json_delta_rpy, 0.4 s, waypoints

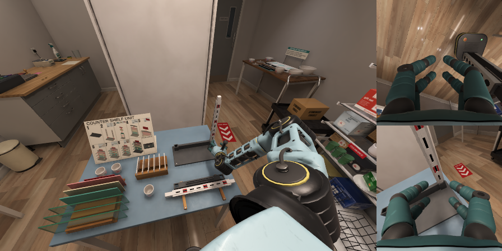R 414 -542 889, 68 -63 -38, -73 -62 -28, 38, tips 19 -28 131, 19 27 131, -19 28 131, -19 -27 131. L 204 500 1109, 0 0 -100, 0 -100 0, 12, tips 19 15 131, 19 -14 131, -19 -14 131, -19 14 131. Base. Head -40 40. Camera 116 -55 1510, 59 -49 -64, -64 -77 0

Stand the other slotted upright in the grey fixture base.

{"right": {"position": {"x": -29.3, "y": 92.3, "z": -17.1}, "rotation": {"roll": 21.1, "pitch": 9.3, "yaw": -14.3}, "thumb": {"thumb_x": 0.0, "thumb_y": -0.5, "thumb_z": -0.1}, "index": {"index_x": 0.0, "index_y": 0.4, "index_z": 0.1}, "middle": {"middle_x": 0.0, "middle_y": 0.4, "middle_z": 0.1}, "ring": {"ring_x": 0.0, "ring_y": -0.1, "ring_z": 0.1}}, "left": {"position": {"x": 0.1, "y": 0.2, "z": -0.1}, "thumb": {"thumb_x": 0.0, "thumb_y": 0.2, "thumb_z": 0.1}, "index": {"index_x": 0.0, "index_y": 0.0, "index_z": 0.1}, "middle": {"middle_x": 0.0, "middle_y": 0.0, "middle_z": 0.1}, "ring": {"ring_x": 0.0, "ring_y": 0.4, "ring_z": 0.1}}, "base": {"forward": 0.2, "left": 0.0, "turn_left": 0.0}}
